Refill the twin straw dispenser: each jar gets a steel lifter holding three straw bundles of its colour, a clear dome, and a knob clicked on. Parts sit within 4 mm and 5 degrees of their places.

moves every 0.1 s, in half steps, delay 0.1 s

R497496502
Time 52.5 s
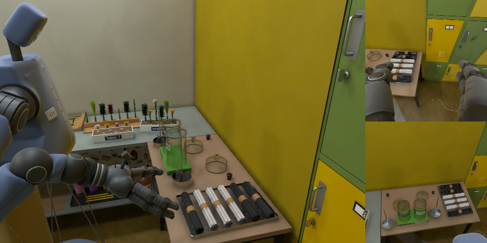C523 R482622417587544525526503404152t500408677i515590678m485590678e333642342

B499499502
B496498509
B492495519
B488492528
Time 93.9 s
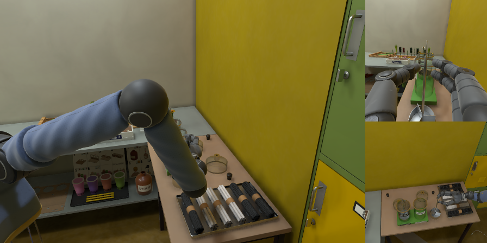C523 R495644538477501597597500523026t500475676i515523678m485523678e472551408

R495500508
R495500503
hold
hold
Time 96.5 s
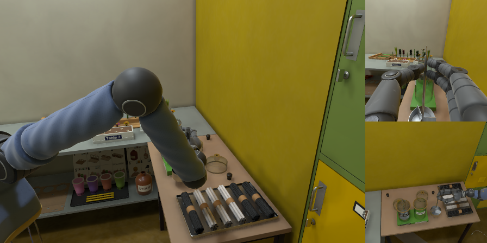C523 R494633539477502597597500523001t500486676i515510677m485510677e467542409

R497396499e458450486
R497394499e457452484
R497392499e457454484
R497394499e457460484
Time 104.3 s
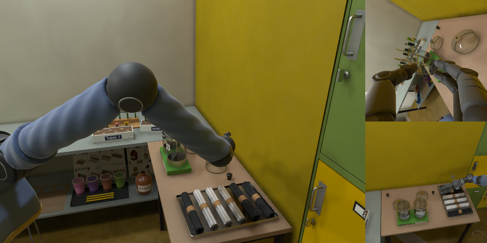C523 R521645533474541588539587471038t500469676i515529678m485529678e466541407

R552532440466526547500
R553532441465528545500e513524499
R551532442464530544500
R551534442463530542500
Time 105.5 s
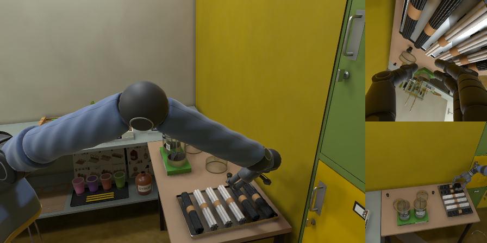C523 R555670495473574562430529435038t500469676i515529678m485529678e472552407

R549544442465542527500
R546544445466540526500
R542544450472536520500
R535542457478528514500
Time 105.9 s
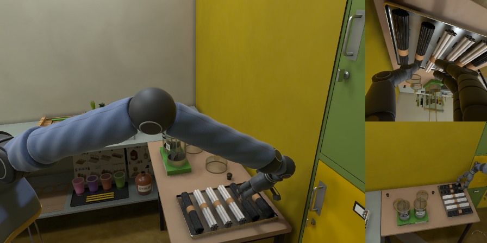C523 R566680483473581551410497457038t500469676i515529678m485529678e477558413

R524534466484520508500
R516524476489512505500
R508512486494506501500
hold
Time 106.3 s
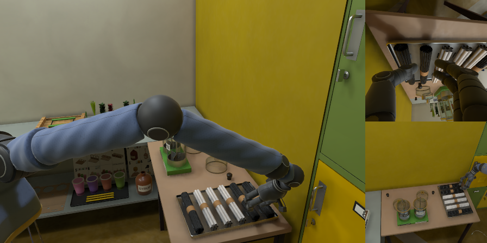C523 R573688476473585545405485473038t500469676i515529678m485529678e480564416

hold
hold
hold
R496502500
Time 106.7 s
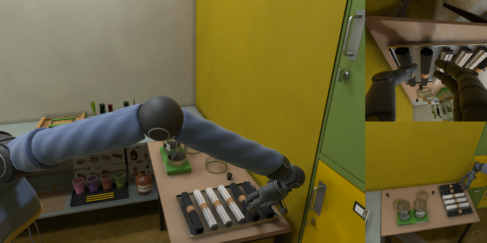C523 R573689475474585545405485474038t500469676i515529678m485529678e481564417

R494510501
R494516501
R493518500
R493522500
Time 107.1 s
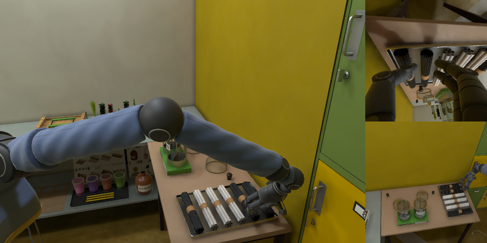C523 R573691475474585545405485474038t500469676i515529678m485529678e481565417

R493524500
R493522500
R494516499
R494510499
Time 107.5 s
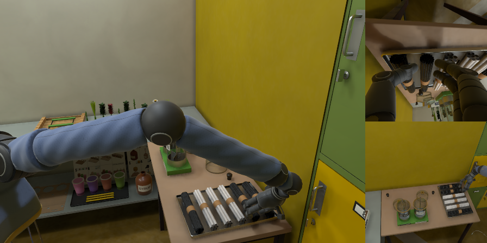C523 R572697476474586545405485474038t500469676i515529678m485529678e482568417

R494506499t500500501
Rt500499501
R497498499
Rt500504500i500496500m500496500
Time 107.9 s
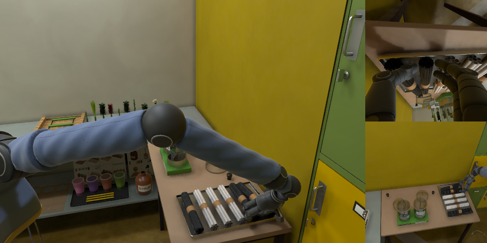C523 R571699475474585545405485474037t500470677i515529678m485529678e482569417

Rt500505500i500495500m500490500
Rt500505500i500495500m500495500
Rt500501500i500499500m500495500
Rt500506498i500496499m500498499
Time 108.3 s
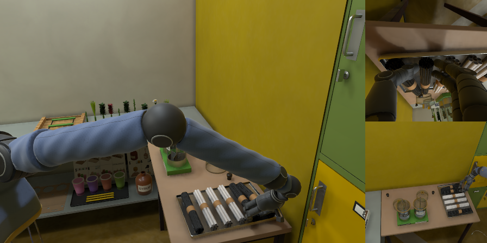C523 R572699475474586545405485474031t500472677i515527678m485525678e483569417

Rt500511496i500492497m500493497
Rt500516494i500488496m500490496
hold
Rm500490497
hold
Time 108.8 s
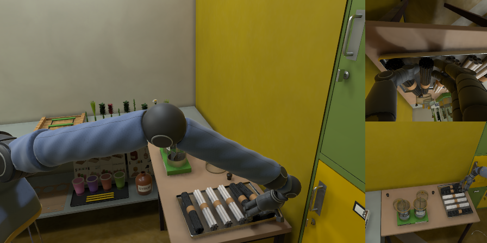C523 R572699475474585545405485474028t500474676i515526678m485524678e483569417

hold
R497484502494500499500
R497468502486500497500
R496446505477500493500
R494428506468500489500
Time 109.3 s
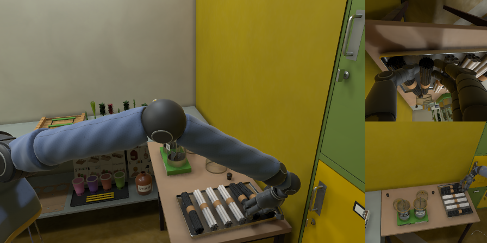C523 R572697476474588541405484474028t500474676i515526678m485524678e482565420

R494410506458498489500
R495400503452498487500e469416628
R493394504455496481500e460420607
R488390507464490475500e449416593
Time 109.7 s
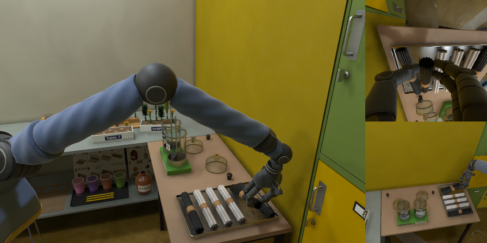C523 R571680476482597516403486478028t500474676i515526678m485524678e475545441

R478388518475482471500e434406576
R468390532484474467500e427406541
R461400543496468467500e429416492
R458412550503466470500e434428470
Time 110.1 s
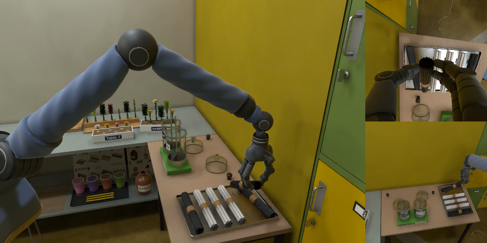C523 R568659480502600496405501469028t500474676i515526678m485524678e460523453

R455422556506464472500e435436472
R448422568505460471500e430438478
R441418579507456470500e436448453
R436418582504456469500e454466425
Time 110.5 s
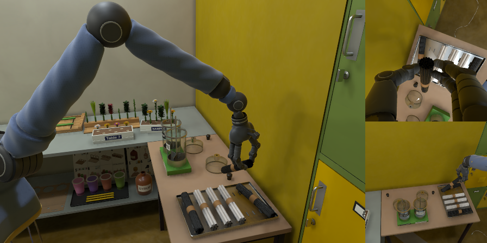C523 R560642492525597502419522445028t500474676i515526678m485524678e443506447

R437422581503456470500e476490404
R438428583500456469500e498512398
R438430586498456471500e515530399
R437430588496458472500e531544406
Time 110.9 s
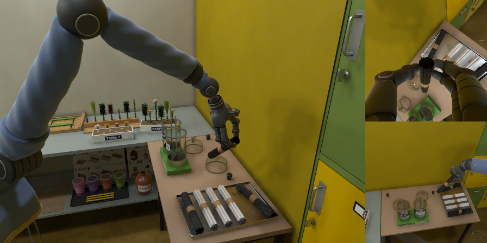C523 R547626510543589515447538424028t500474676i515526678m485524678e435501429

R436430587495458473500e544558419
R436432587494460471500e557568432
R435434589494460471500e567576452
R435434589492462472500e556560477
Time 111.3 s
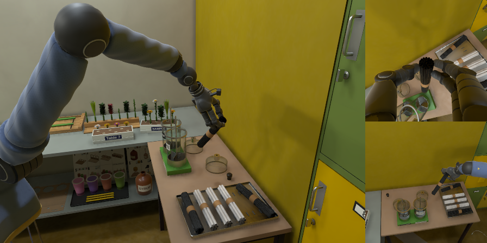C523 R535611528555579526482542411028t500474676i515526678m485524678e441511412

R435436589490462473500e535532504
R435434592490464473500e523516519
R434438591491464475500e510500527
R435440589491466475500e520510528
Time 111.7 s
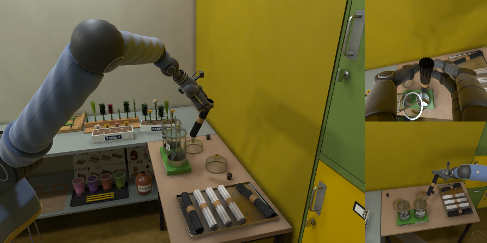C523 R522598548561570537515536408028t500474676i515526678m485524678e448517411

R435438589491466475500e514502534
R437442591492466476500e517504539
R433442593492468476500e515500543
R433446593492470476500e521508548
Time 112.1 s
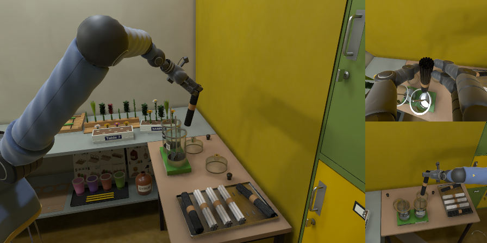C523 R509585567563561548543524413028t500474676i515526678m485524678e449515420

R433448593492470476500e517506553
R432450596494472478500e520510556
R433454593495474480500e519510561
R432464596495474484500e528520568
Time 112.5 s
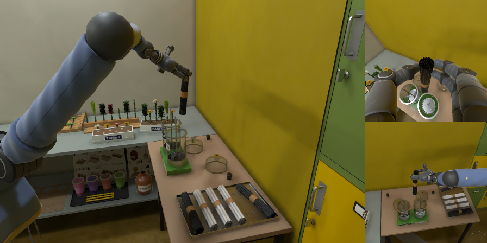C523 R496575588562555557563509423028t500474676i515526678m485524678e451514432

R435472592495478489500e518512567
R443484582497482492500e514512564
R451494566499486494500e520520556
R465504545e521520541
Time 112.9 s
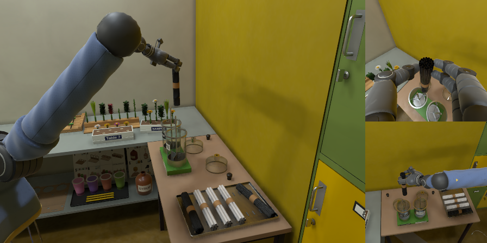C523 R483569608557552563574500433028t500474676i515526678m485524678e453515447

R477508528
R485504514
R490500504500498500500
hold
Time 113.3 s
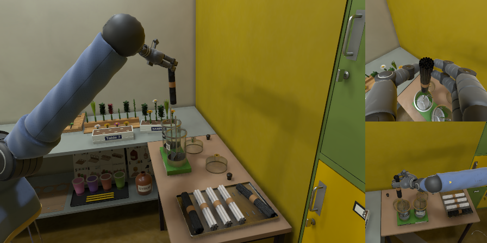C523 R478571615556551565576499435028t500474676i515526678m485524678e454516454

hold
R497496499501498502500
R497498499
R497506499502500503500
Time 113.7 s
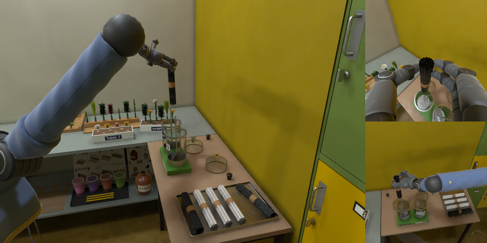C523 R478571616555552566577499436028t500474676i515526678m485524678e454516454

R497518499500500504500
R497534499
R497550499
R497570499e526530512
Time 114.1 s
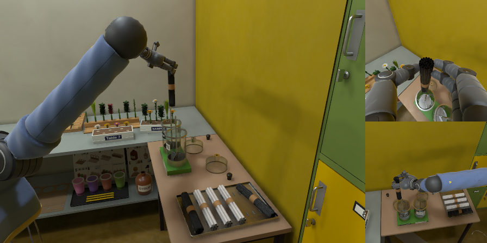C523 R478576616553553566577501437028t500474676i515526678m485524678e456518454

R496584498e531536516
R496596498e532540518
R496600498e532540520
R497600499e531542523
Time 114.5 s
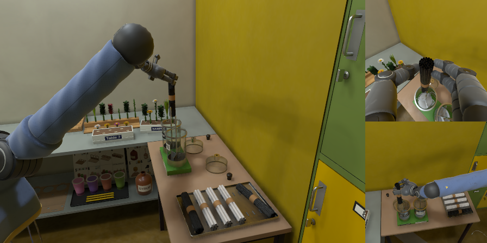C523 R478593616553553566577501437028t500474676i515526678m485524678e460523457

R496600498e529542524
R496600498e527542525
R496600498e528544530
R497598499e528544530
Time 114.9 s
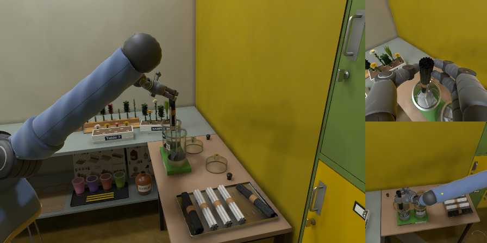C523 R478615616554553566577501436028t500474676i515526678m485524678e465530463

R496594498e527544528
R498582497e523542526
R496566498501500502500e519536519
R496550498e515530517
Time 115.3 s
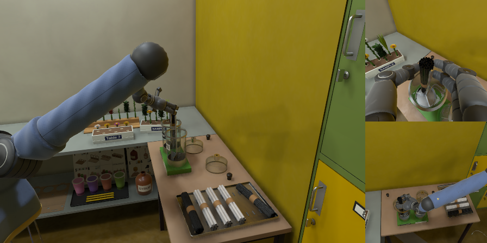C523 R478635616554553566577501436028t500474676i515526678m485524678e470538469

R494534499e511524514
R497518499e510518508
R497510499t500510497i500491497m500492497e507514503
Rt500503499i500497499m500497499e506510501
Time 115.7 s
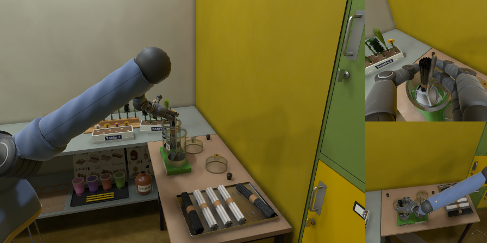C523 R478644616553553566577502436028t500474676i515526678m485524678e471541472

R496500498t500499500i500501500m500501500
Rt500498500i500502500m500502500
Rt500497500i500503500m500504500
Rt500497500i500504500m500504500
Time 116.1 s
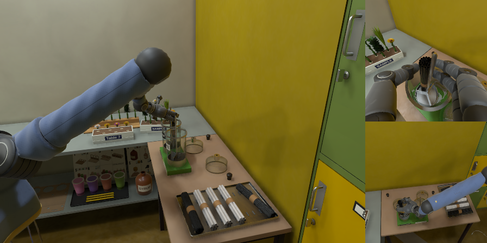C523 R478645616553553566577502436031t500472676i515527678m485525677e472542472

Rt500497500
Rm500503500
Rt500498500
hold
